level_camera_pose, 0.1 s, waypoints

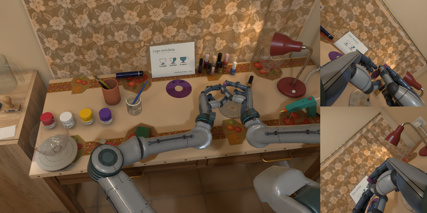R 234 716 708, -76 0 65, 64 -14 76, 9, tips 15 35 122, 23 59 122, 7 60 124, -8 29 63, -17 31 56. L 224 748 709, 83 0 56, 56 9 -82, 32, tips 15 -24 122, 24 -71 123, 6 -71 123, -9 -32 78, -18 -32 70. Camera 1654, -1 76 65, 100 2 0
R558679427424500565564486576009t500500500i500500500m500500500r500500500l500500500 L556687427583500556556509418032t500500500i500500500m500500500r500500500l500500500

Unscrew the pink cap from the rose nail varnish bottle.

R558679427433499574574486566000t501515494i499496499m499490496l501500500 L556687427583500556556509418033i499500500r500500499l501500500
